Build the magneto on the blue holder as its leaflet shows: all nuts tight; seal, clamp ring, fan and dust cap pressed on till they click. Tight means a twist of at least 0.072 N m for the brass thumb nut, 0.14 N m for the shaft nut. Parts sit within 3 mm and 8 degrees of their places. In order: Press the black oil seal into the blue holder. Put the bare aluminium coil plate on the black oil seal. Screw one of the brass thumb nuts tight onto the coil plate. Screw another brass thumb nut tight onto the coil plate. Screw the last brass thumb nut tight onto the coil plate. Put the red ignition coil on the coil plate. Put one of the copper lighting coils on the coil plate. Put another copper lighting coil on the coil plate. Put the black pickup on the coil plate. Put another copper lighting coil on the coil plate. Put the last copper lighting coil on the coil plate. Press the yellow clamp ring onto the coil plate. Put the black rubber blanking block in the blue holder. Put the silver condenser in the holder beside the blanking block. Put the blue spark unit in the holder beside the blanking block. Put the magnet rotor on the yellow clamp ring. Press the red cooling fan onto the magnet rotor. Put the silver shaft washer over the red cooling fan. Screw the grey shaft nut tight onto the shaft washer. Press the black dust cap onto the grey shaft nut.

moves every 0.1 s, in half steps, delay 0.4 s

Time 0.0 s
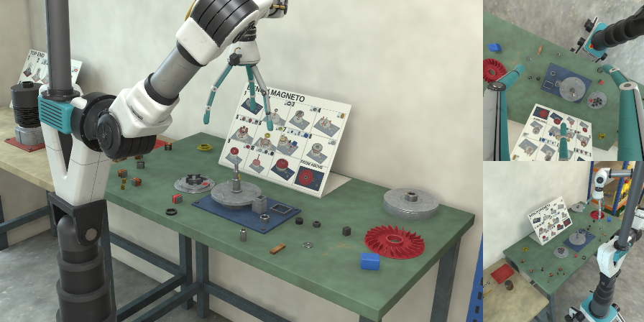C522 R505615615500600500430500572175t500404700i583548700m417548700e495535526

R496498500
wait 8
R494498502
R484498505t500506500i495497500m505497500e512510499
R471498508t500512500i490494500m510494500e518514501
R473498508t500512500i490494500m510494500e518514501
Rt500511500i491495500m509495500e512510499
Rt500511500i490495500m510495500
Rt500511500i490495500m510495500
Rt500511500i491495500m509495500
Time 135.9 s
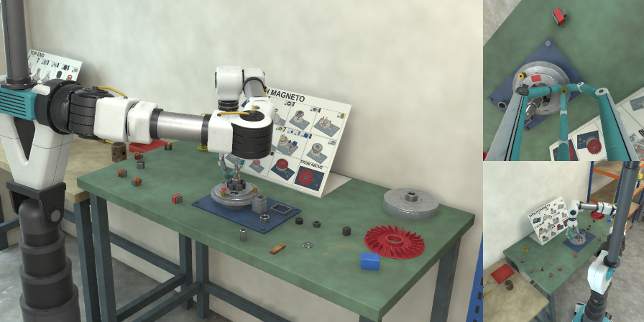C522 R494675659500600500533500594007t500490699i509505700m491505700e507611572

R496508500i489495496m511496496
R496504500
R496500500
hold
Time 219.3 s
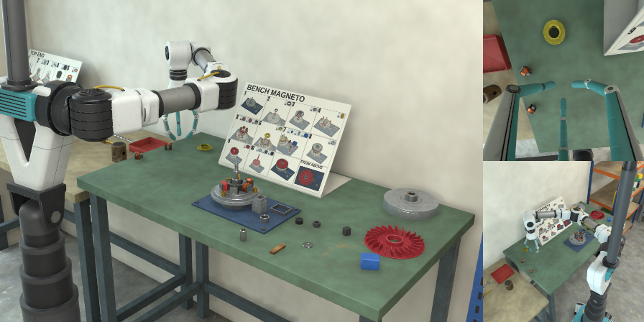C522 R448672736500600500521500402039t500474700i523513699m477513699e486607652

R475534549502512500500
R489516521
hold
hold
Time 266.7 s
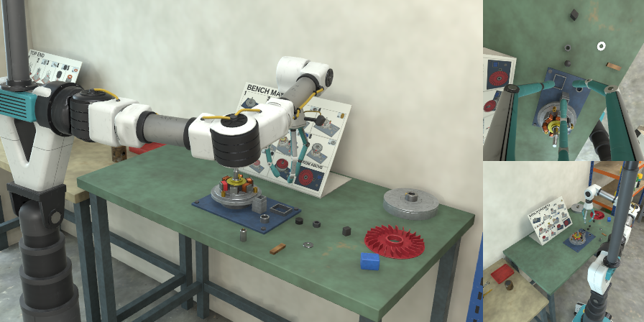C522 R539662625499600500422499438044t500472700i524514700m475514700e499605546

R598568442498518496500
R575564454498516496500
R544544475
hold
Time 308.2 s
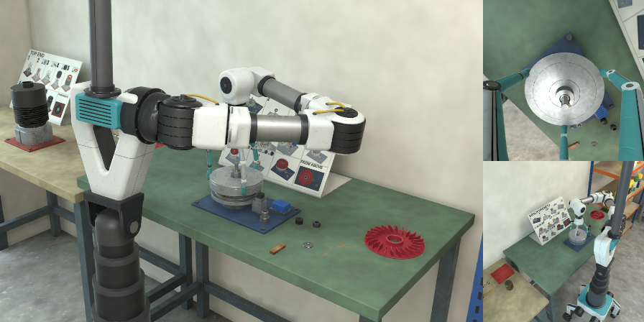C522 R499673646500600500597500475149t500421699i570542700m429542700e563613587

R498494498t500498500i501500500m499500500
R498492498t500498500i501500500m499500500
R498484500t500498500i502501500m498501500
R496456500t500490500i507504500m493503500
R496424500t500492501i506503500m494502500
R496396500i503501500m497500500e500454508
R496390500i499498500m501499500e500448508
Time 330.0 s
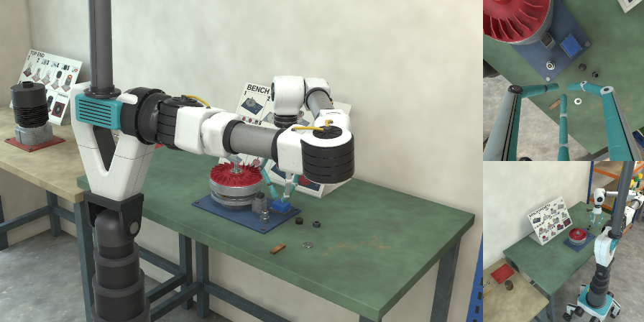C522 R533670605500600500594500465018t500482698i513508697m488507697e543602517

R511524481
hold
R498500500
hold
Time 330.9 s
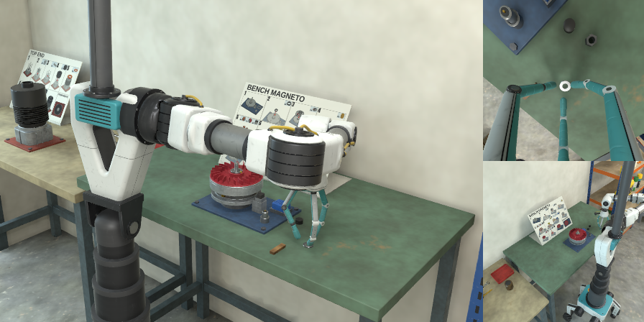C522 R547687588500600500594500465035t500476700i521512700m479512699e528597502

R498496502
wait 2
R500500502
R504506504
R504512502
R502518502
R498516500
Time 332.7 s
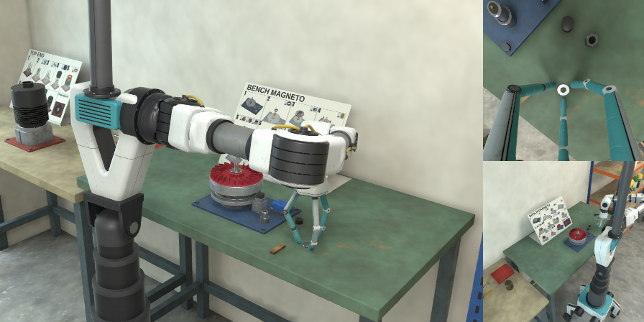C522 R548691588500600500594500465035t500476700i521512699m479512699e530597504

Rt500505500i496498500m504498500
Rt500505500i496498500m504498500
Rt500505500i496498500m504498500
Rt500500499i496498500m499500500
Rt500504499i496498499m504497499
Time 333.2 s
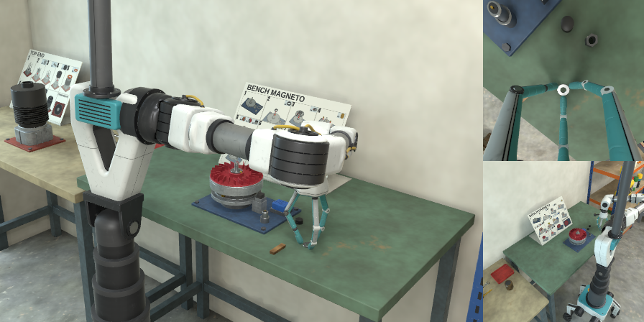C522 R548691588500600500594500465026t500481700i517510699m483510699e529597504

Rt500507497i492495496m509494496
Rm509495497
Rt500506498i492495497m509495497
Rt500507498i491495497m510495497
Rt500508498i489494496m511494496
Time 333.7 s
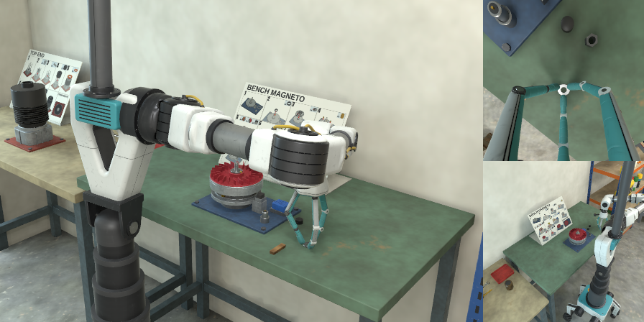C522 R548691588500600500594500465018t500486699i513508700m486508699e529597504

Rt500509498i488493496m512493496
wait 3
R492472508
R481442519
R461416544
R440408569e546520541
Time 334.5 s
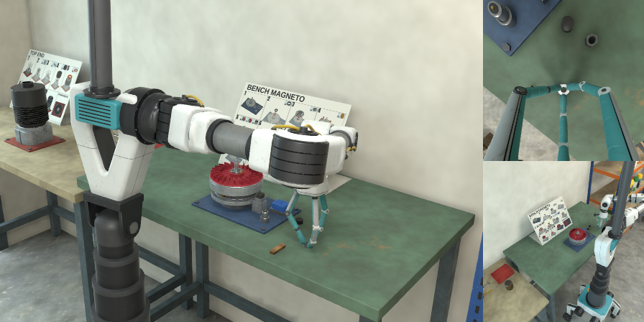C522 R548691588500600500594500465014t500488699i512507699m487507699e530597504

R427412588
R420416595
R416420597
R414422599
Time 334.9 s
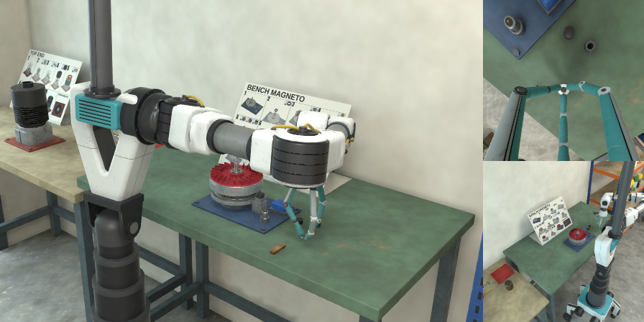C522 R546684591500600500594500465014t500488699i512506699m488507699e530597505

R412426601
R412430603
R410436605e569512682
R407444607e550500693
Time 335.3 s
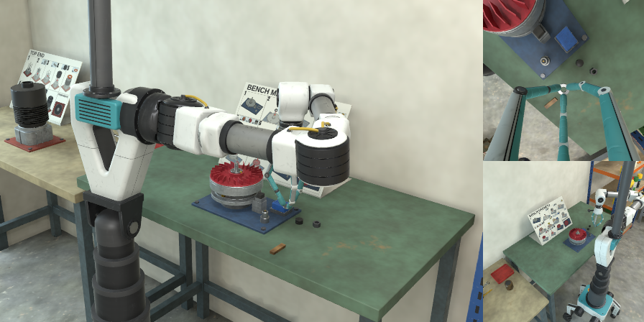C522 R533669606500600500594500465014t500488699i512506699m488507699e544602519

R405456609
R406470605
R418496589
R438518566
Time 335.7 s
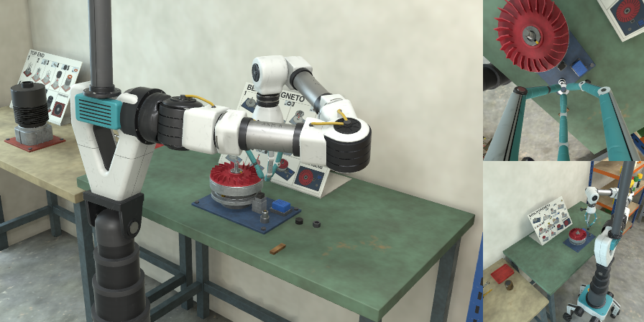C522 R519658624500600500594500465014t500488699i512506699m488507699e560606549

R464522538
hold
R494502504
hold
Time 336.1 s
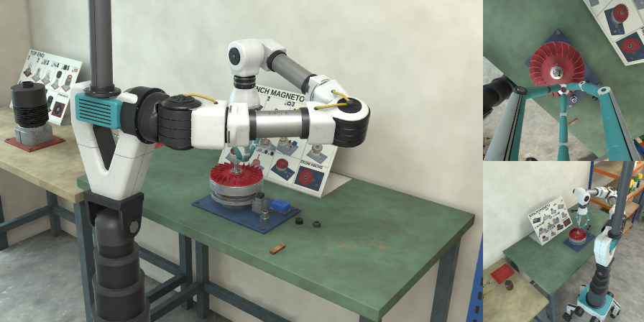C522 R504652642500600499594500465014t500488699i512506699m488507699e563605583

hold
hold
hold
R496498498
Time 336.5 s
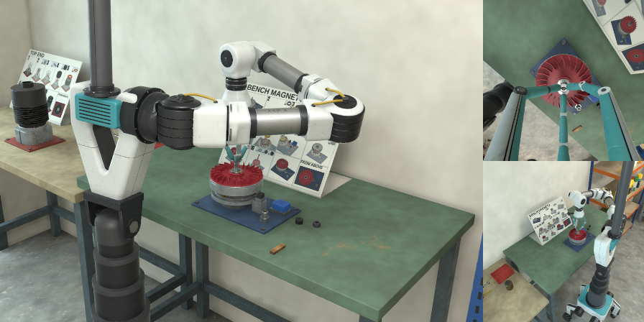C522 R500655647500600500594500465014t500488699i512506699m488507699e563607591

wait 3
R498500498
R498502498
R498504496
R498504498
R498508500
R496508500
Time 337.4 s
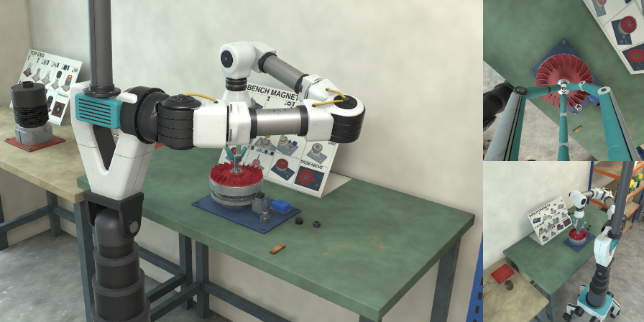C522 R500656647500600500594500465014t500488699i512506699m488507699e563607590

R496506500
hold
hold
hold
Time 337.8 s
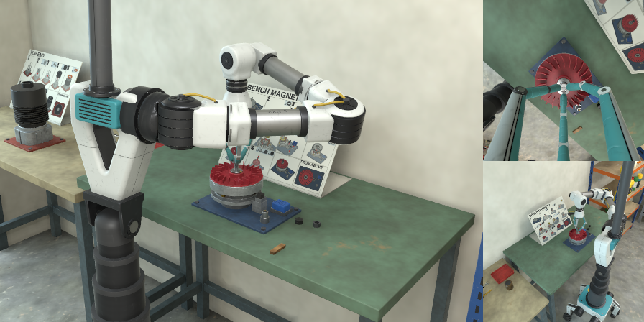C522 R500657646500600500594500465014t500488699i512506699m488507699e563607590

R498508500
R498516498
R496522498
R496522498
R496518500
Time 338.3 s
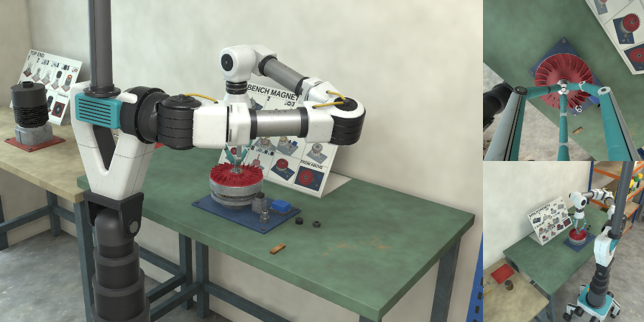C522 R500658646500600500594500465014t500488699i512506699m488507699e563608589

R496512500
hold
hold
hold
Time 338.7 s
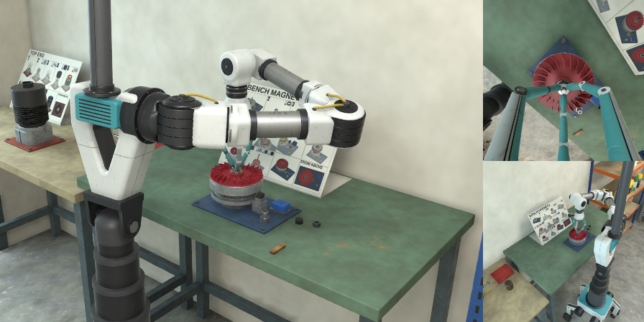C522 R500662646500600500594500465014t500488699i512506699m488507699e563610589

Rm512493495
R498498500t500504498i492496497m507496497
Rt500495499i502502499m498501499
Rt500489501i508505501m492504501
Rt500487501i510507501m491506501
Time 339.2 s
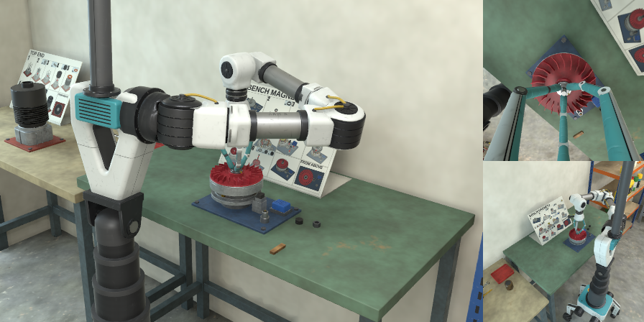C522 R500663646500600500594500465014t500488699i512506699m488507699e563610588

R496496500t500492501i508505501
Ri503502500m497502500
hold
hold
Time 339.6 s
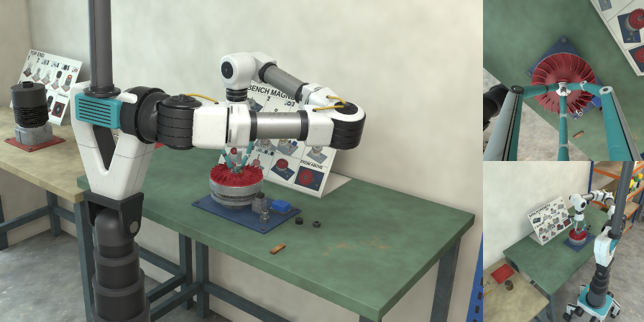C522 R500663646500600500594500465025t500480699i516509699m484509699e563610588

hold
R498496500
hold
R498488498
R504462494500496500500
R517438487500490500500e504472470
R552436467500482500500e505472422
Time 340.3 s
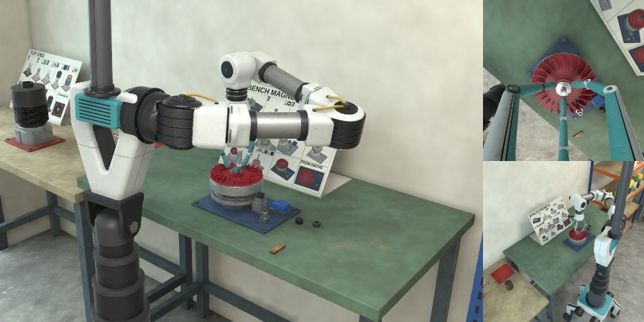C522 R500663646500600500594500465037t500475699i522512699m479513699e563610588

R587456447500476500500e502484372
R612490433500470500500e494498331
R623520425500466500500
R623548425500460498500
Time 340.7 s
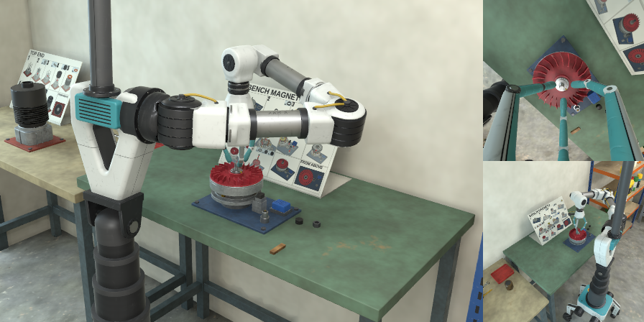C522 R503655645500600500595500470037t500475699i522512699m479513699e563606584

R616566429498458498500
R612580433498456498500
R608588436500458498500
R606592438500460498500
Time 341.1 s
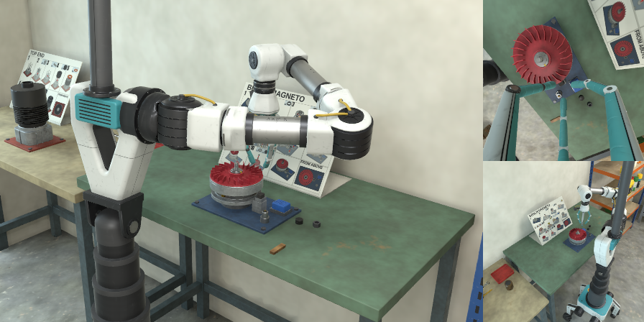C522 R524656633499600501599501488037t500475699i522512699m479513699e561606556

R600594440500462498500
R583590449500466498500
R562582462500470498500
R536554476500480498500
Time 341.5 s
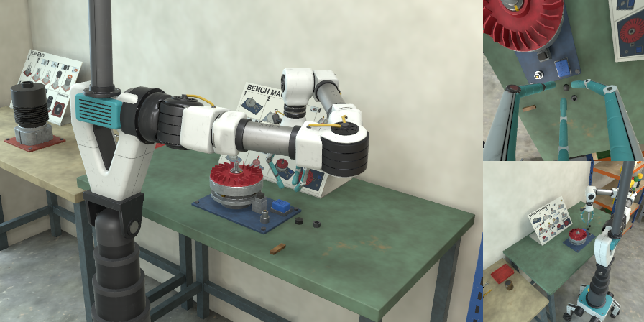C522 R541669623499600500599501510037t500475699i522512699m479513699e556606539

hold
hold
hold
hold
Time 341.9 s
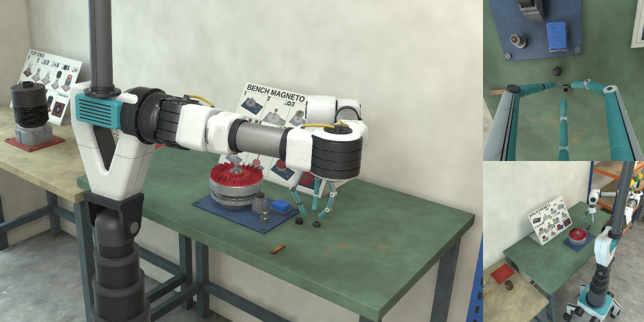C522 R555686614499600500595501531037t500475699i522512699m479513699e549604527

R500506502t500505500i496498500m504498500
R502516502
R500522502i496498500m504498500
R498520502t500505500i496498500m504498500
R498512502i496498500m504498500
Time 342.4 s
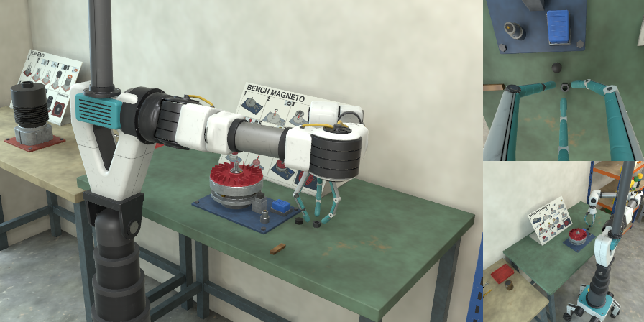C522 R556687614500600500595500532037t500475699i522512699m479513699e549604526

Rt500505500i496498500m504498500
Rt500505500i496497500m504497500
Ri496497500m504497500
Rt500499500i496497500m504497500
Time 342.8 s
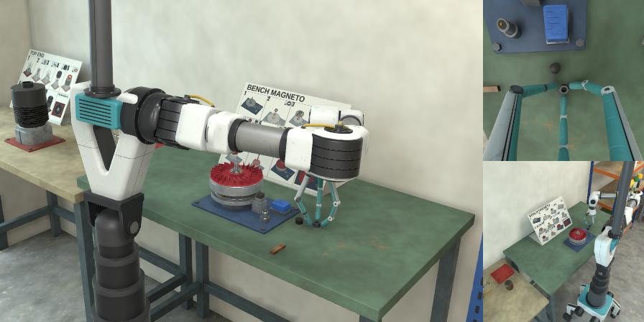C522 R557690614500600500595500532026t500481699i517510699m483510699e550604527

Rt500503499i496498499m504498499
Rt500508497i491495496m509495496
Rt500513496i487493494m513493494
Ri487493494
hold
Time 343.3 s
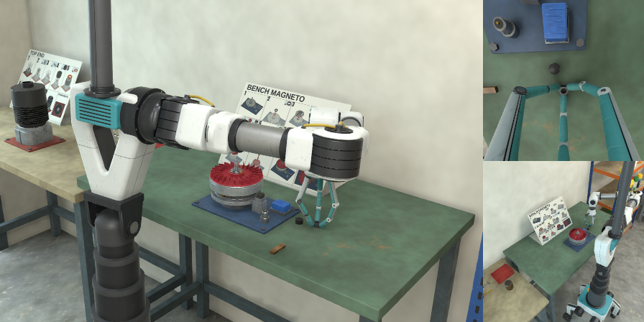C522 R557691615500600500595500532016t500485700i513507700m488507700e550604527

R492482502502494500500t500510497i487492495m512492495
R484452507502484500500
R463422520500468500500
R436402534500454500500
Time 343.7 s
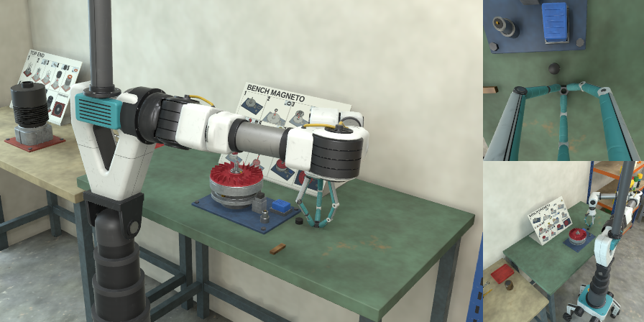C522 R557691615500600500595500532014t500487699i512507699m488507699e550604527

R411398549498440500500
R397398554500432500500
R390402558500424500500
R388406559500418500500e542508607
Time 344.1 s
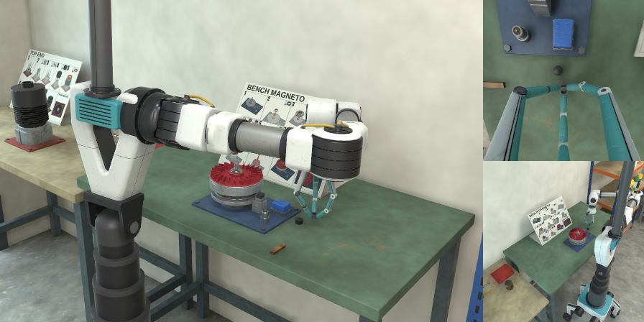C522 R553683617500600500591500542014t500487699i512507699m488507699e550604527

R384414563498414500500e545504625
R380424565498414500500e540498643
R374440567498418500500e530498660
R370456568500424500500e518496667
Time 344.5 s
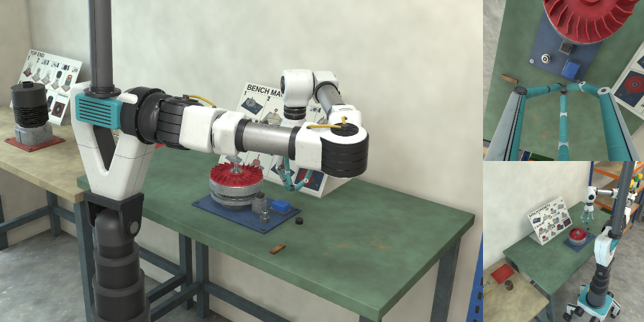C522 R536666626500600501566499575014t500487699i512507699m488507699e555606538

R380480563500432500500
R401508552500438500500
R432522534500452502500
R461518518500472502500
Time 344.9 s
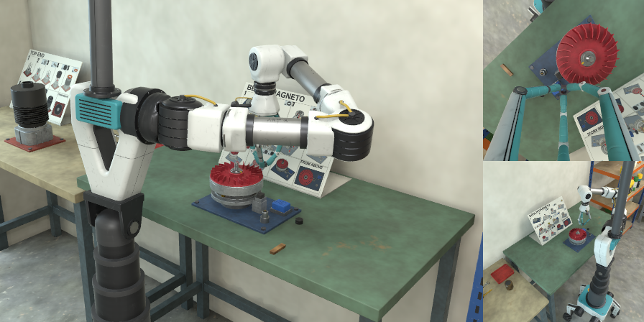C522 R514653639500600500517500599014t500487699i512507699m488507699e564607571

hold
hold
hold
R498500500
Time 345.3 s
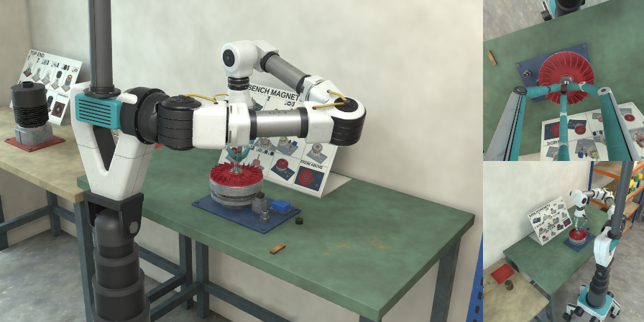C522 R501655646500600500488500599014t500487699i512507699m488507699e563607588

R498502500
R498504500
R498504500
R496506498
R496508498
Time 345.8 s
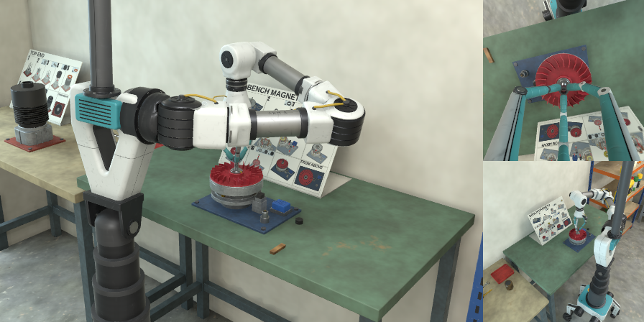C522 R500656646500600500486500599014t500487699i512507699m488507699e563608590

hold
hold
R496500500
hold
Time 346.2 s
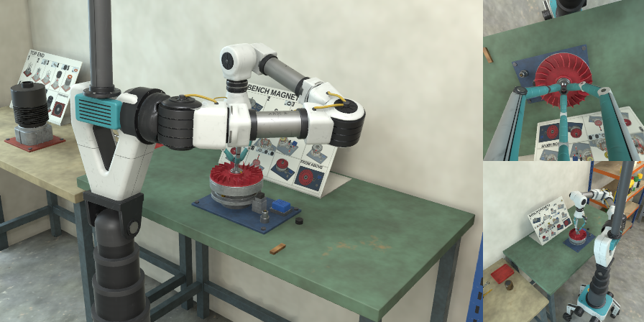C522 R500657646500600500486500599014t500487699i512507699m488507699e563609590

hold
hold
R498506500
R498512500
R498514500
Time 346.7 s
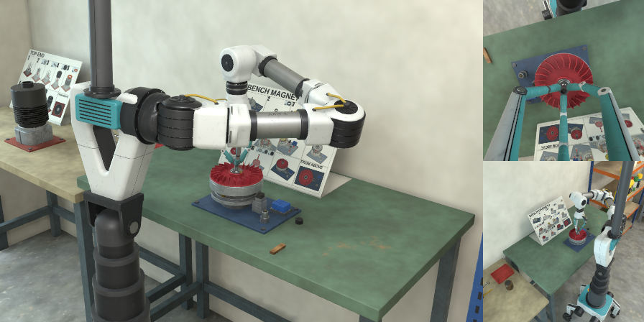C522 R500658646500600500486500599014t500487699i512507699m488507699e563609589

R496512500
hold
hold
hold
R496500500500546500500t500511496i486491494m515491494
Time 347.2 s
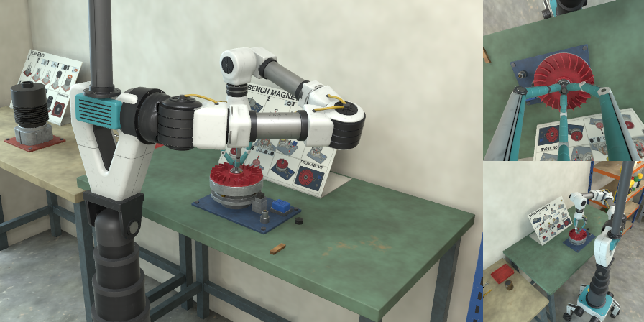C522 R500660646500600500486500599014t500487699i512507699m488507699e563610589

R496500500500592500500e501492488
R496500500500628500500
R498500500500638500500
R498500500500642500500
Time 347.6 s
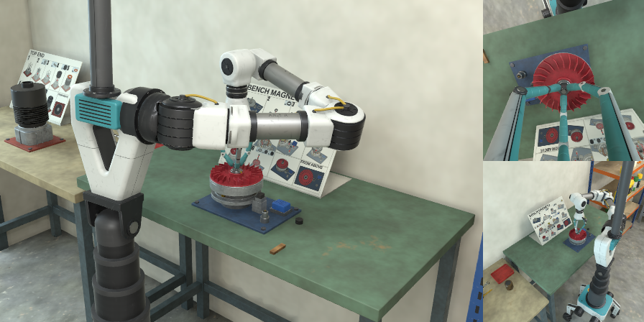C522 R500660646500600500487500599014t500487699i512507699m488507699e563611589

R498500500500644500500
R498500500500644500500e501488486
R496500500500644500500
R498500500500644500500
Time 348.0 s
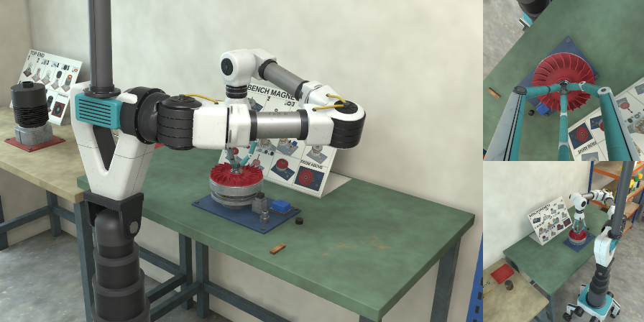C522 R500661646500600500545500589014t500487699i512507699m489507699e563609589

R498500500502644500500
R498498500500642498500i485493494m513490494
R498498500500642498500e503492488
R498500500500642500500
